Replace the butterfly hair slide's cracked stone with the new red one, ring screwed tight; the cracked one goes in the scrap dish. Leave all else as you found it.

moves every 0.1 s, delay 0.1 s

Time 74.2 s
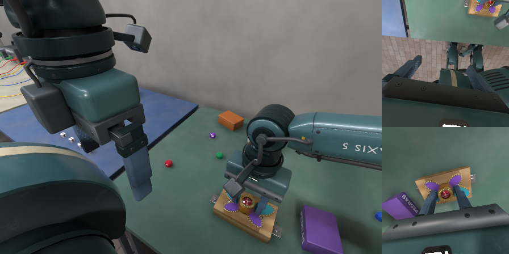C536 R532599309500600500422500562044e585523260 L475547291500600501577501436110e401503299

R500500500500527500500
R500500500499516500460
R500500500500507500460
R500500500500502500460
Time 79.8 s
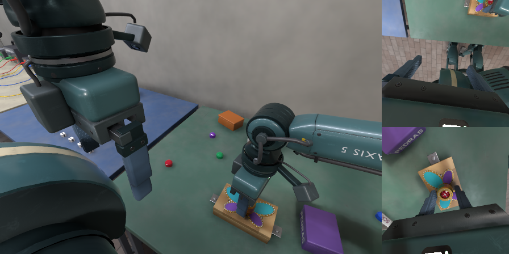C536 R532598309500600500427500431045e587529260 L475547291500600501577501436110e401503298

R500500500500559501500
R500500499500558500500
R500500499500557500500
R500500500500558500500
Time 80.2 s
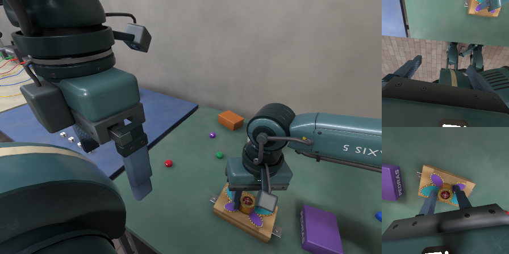C536 R532598309500600500400500509045e586527260 L475547291500600501577501436110e401503299

R500500500500557500500
R500500500500549500500
R500500500500539501500
R500500500500525501500
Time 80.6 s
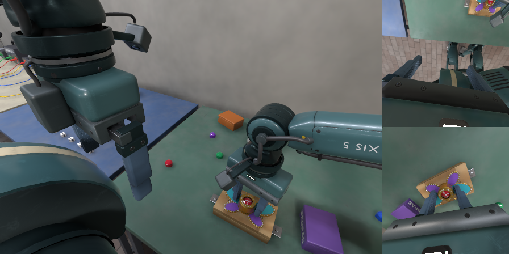C536 R532598309500600500434500575045e585523260 L475547291500600501577501436110e401503299

R500500500500516500460e497494500
R500500500500508500460
R500500500500503500460
R501500499499500500463
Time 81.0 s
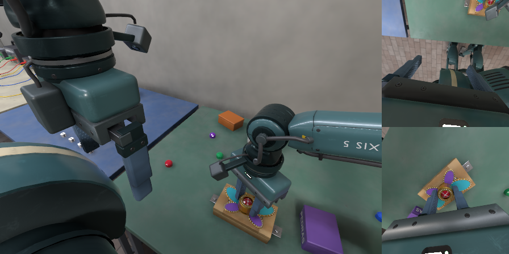C536 R532599309500600500451499587036e584521260 L475547291500600501577501436110e401503298

hold
hold
R501500499500489499500
R501500499500476499500
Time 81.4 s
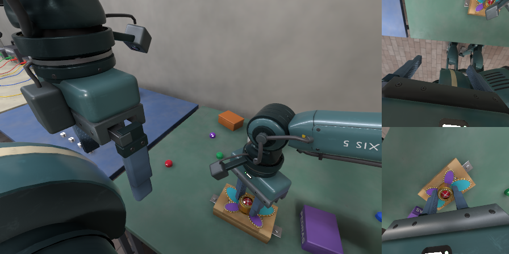C536 R532598309500600500450500587036e584521260 L475547291500600501577501436110e401503299

R501500499500461500500
R501500499500449500500
R501500499500442499500
R501500499500441499500
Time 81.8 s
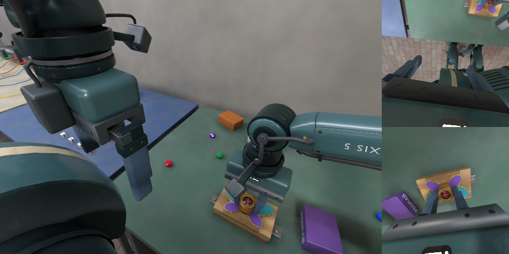C536 R532598309500600500409499542036e586524260 L475547291500600501577501436110e401503299

R501500500500441499500
R501500500500442500500
R501500500500443500500
R501500500500442499500
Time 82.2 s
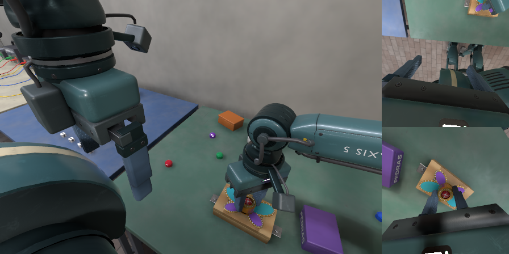C536 R532598309500600500409500460036e587528260 L475547291500600501577501436110e401503299

R501500500500442499500
R501500500500442500500
R500500500500442500500
R500500500500441499500
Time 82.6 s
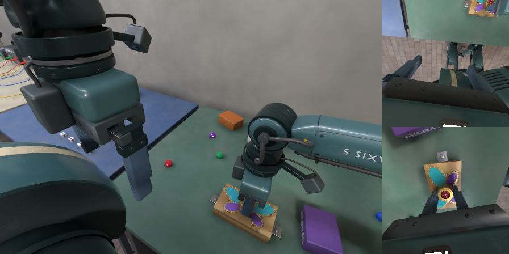C536 R533598309500600500469500405036e588532260 L475547291500600501577501436110e401503299

R500500500500442499500
R500500500500442500500
R500500500500442500500
R500500500500442500500
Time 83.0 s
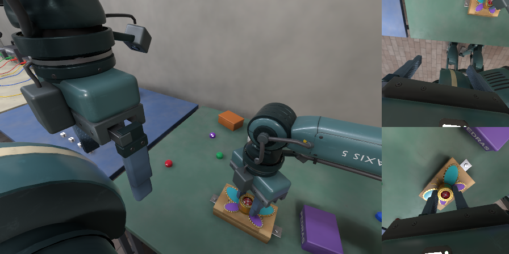C536 R532598309500600500552500414036e589534260 L475547291500600501577501436110e401503299

R500500500500443500500
R500500499500442500500e499501501
R500500499500441499500
R500500499500443499500
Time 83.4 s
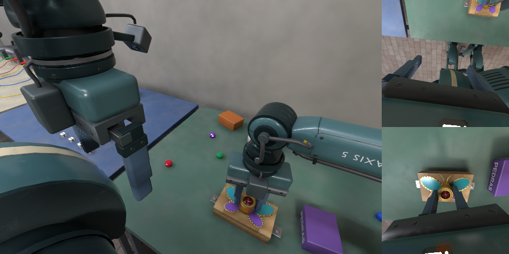C536 R532598309500600500598500482036e589536260 L475547291500600501577501436110e401503298

R500500499500452499500
R500500499499461500500
R500500499499473500500
R500500499500484500510
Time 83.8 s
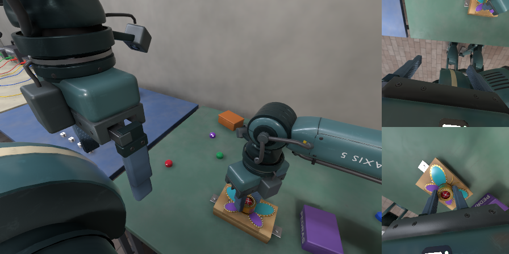C536 R532598309500600500589500545036e589537260 L475547291500600501577501436110e401503298

R500500499500493500509
hold
R500500500
R500500500500502500500
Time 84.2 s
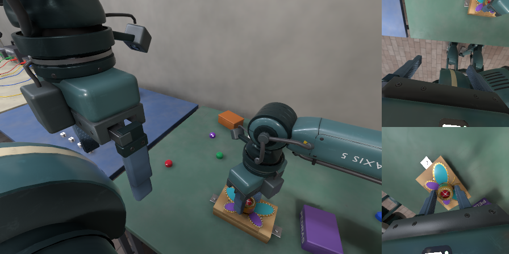C536 R532598309500600500584500554045e589537260 L475547291500600501577501436110e401503299

R500500500500510500500
R500500500500522500500
R500500500500538500500
R500500500500551500500
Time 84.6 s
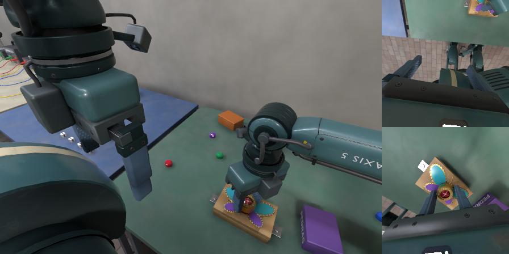C536 R532598309500600500594500534045e589537260 L475547291500600501577501436110e401503299

R500500500499557500500
R500500500499558501500
R500500500500558500500
R500500500500558500500e498491500
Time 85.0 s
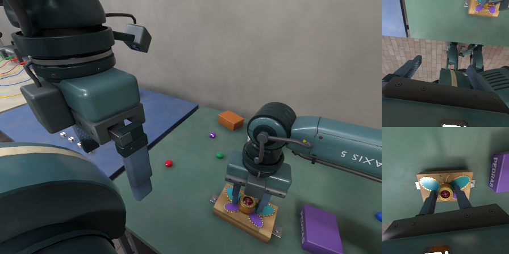C536 R532598309500600500589500455045e589536260 L475547291500600501577501436110e401503298

R499500500500559500500
R500500500500559500500
R501500500500558500500
R500500500500557501500
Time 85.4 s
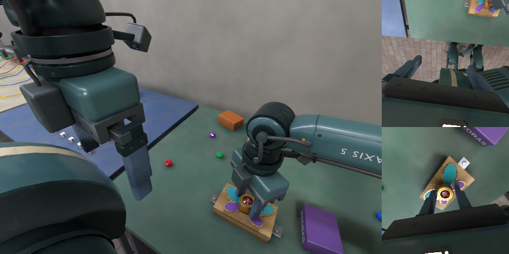C536 R532598309500600500525499403045e588533260 L475547291500600501577501436110e401503298

R500500500500558501500
R500500500500559500500
R500500500500558500500
R500500500500558500500
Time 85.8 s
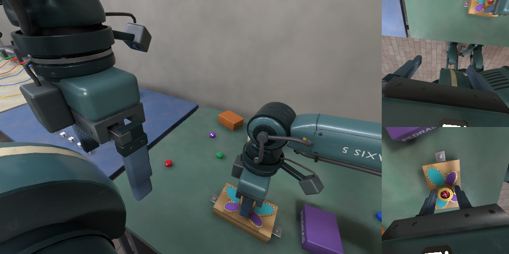C536 R532598309500600500444500417045e588531260 L475547291500600501577501436110e401503298

R500500499500558500500
R500500500500558500500
R500500500500558500500
R500500500500557500500e497489499
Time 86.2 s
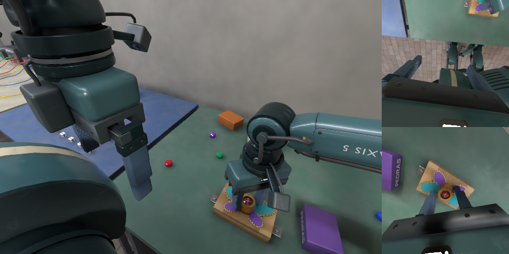C536 R532598309500600500401500487045e587528260 L475547291500600501577501436110e401503298

R500500500500558500500
R499500500500557500500
R499500500500549501500
R500500500500539501500
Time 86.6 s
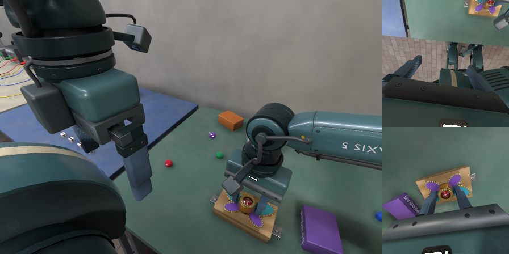C536 R532598309500600500423500564045e585524260 L475547291500600501577501436110e401503299

R501500499500526500500
R500500500500515500460
R499500500500507500460
R500500500500502500460
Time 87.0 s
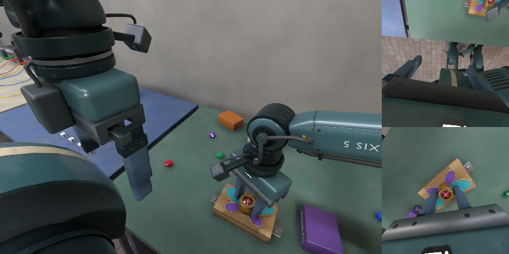C536 R532598309500600500449500586038e585522260 L475547291500600501577501436110e401503299

R500500499500500500490
R500500499500500500490
R500500499500500500490
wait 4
R500500499499489500500
R500500499500476500500
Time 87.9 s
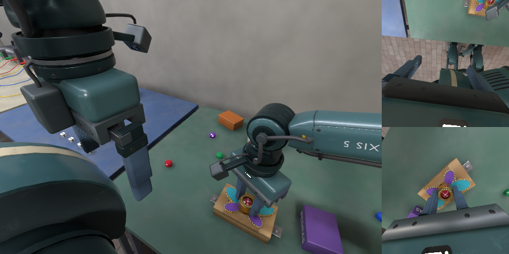C536 R532598309500600500450500587036e585522260 L475547291500600501577501436110e401503298

R501500499500461500500
R501500499500449499500
R501500499500443499500
R501500500500441499500
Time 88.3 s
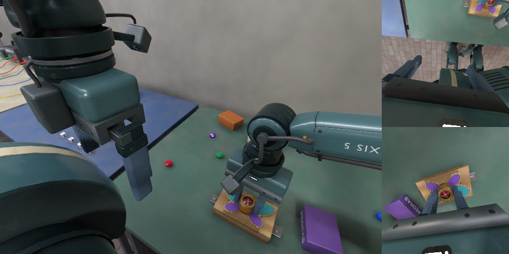C536 R532598309500600500414500551036e586525260 L475547291500600501577501436110e401503298

R501500500500442500500
R501500500500442500500
R500500500500442500500
R500500500500442499500
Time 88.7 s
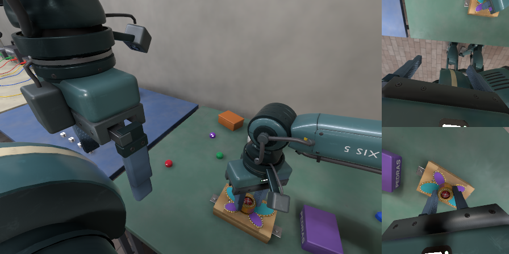C536 R532598309500600500405500469036e587529260 L475547291500600501577501436110e401503299

R500500500500442499500
R500500500500442500500
R500500500500442500500e501503500
R500500500500442500500
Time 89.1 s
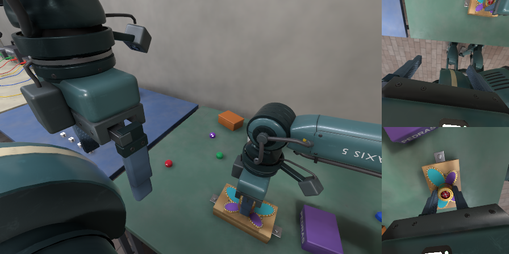C536 R532598309500600500460500408036e588532260 L475547291500600501577501436110e401503299

R500500500500442500500
R500500500500442500500
R500500500500442500500
R500499500500442500500
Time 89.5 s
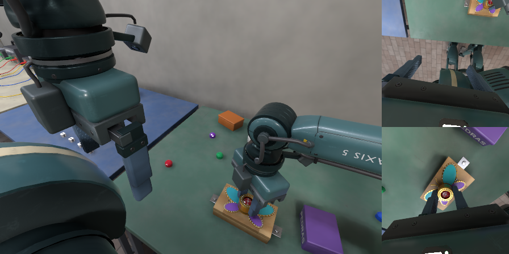C536 R532598309500600500542500409036e588534260 L475547291500600501577501436110e401503299

R500499499500442500500
R500499499500442499500
R500499499500442499500
R500498499500443499500
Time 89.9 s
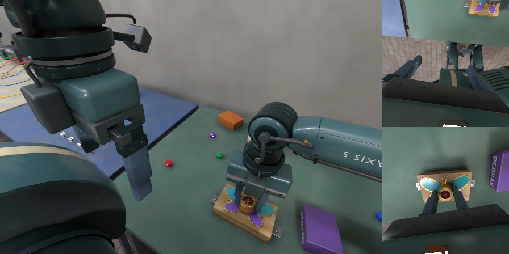C536 R532598309500600500596500471036e589536260 L475547291500600501577501436110e401503298

R500497499500452500500
R500497499500461500500
R500498500500474499500
R499499500500484499500
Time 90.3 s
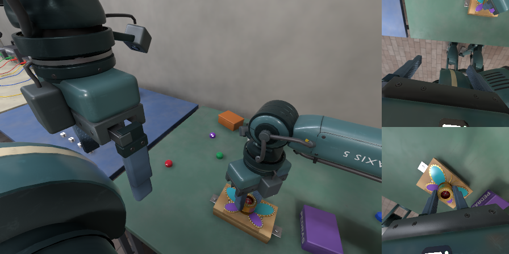C536 R532597309500600500591500541036e589537260 L475547291500600501577501436110e401503299

R499499500500492500500
hold
hold
hold
